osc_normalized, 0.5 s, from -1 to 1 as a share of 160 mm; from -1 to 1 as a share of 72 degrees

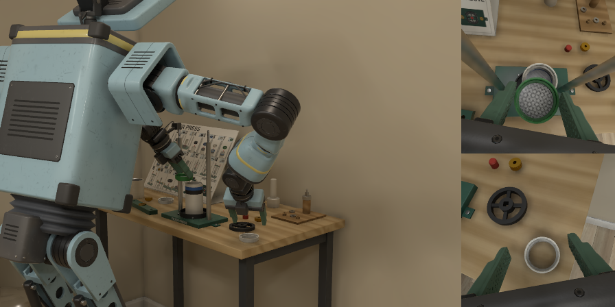R 350 -350 65, 59 17 -79, 28 -96 0, 79. L 423 -54 166, 55 -27 -79, -44 -90 0, 59. Base. Camera -1219 -1277 570, 83 53 -16, 54 -84 0

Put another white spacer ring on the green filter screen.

[0.000, 0.001, -0.062, 0.000, 0.000, 0.000, -0.44, 0.056, -0.036, -0.004, 0.000, 0.000, 0.000, 0.10, 0.000, 0.000, 0.000]
